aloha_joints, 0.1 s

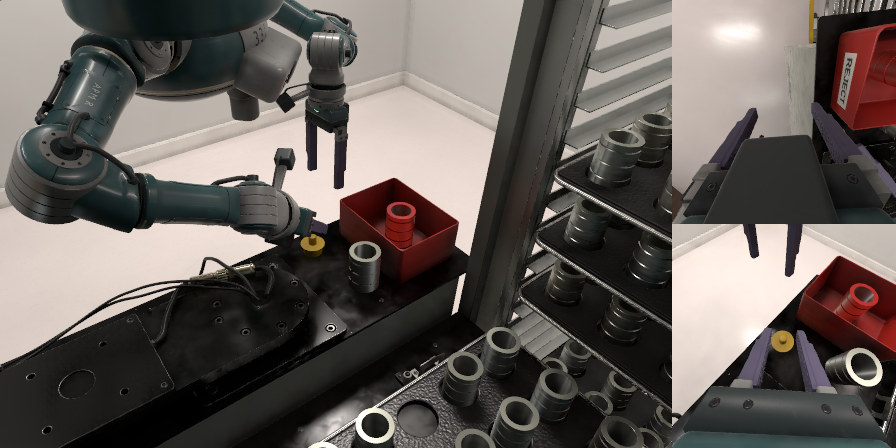R joints 23 83 -58 121 -64 35 -73, 246 -154 155, 14 73 -67, 98 -19 0, 36. L joints 55 18 -73 117 62 -102 134, 242 12 153, 0 -11 -99, 70 -71 7, 80. Torso joints 629. Camera 405 -831 701, -13 78 -62, 99 17 0
[0.956, 0.317, -1.271, 2.048, 1.074, -1.783, 2.340, 1.00, 0.404, 1.450, -1.008, 2.120, -1.111, 0.613, -1.272, 0.45, 0.629]

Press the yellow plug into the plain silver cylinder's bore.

[0.956, 0.318, -1.271, 2.048, 1.075, -1.783, 2.340, 1.00, 0.399, 1.418, -1.018, 2.104, -1.144, 0.605, -1.259, 0.29, 0.628]
